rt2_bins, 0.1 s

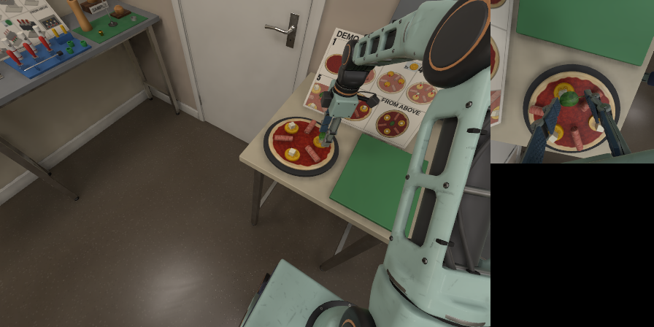R 550 233 92, -1 0 -100, -87 -49 1, 54. Base. Camera -22 175 673, 46 31 -83, 56 -83 0

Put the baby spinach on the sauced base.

0 124 141 126 127 128 102 160 128 128 128
